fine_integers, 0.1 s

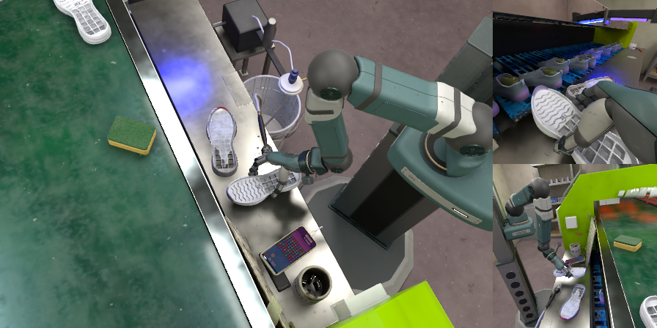R 281 -327 66, 57 -8 -81, -16 -99 -2, 69, tips 14 0 125, 21 89 126, 4 81 126. Camera 811 -144 1356, -38 -18 -91, -61 79 10
28122,-32661,6577,29503,-2429,9452,6932,1428,36,12499,2088,8866,12588,417,8068,12554

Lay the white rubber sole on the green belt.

28280,-33818,10061,29588,-2611,9357,5424,1531,1540,12599,2082,7949,12590,418,7447,12443
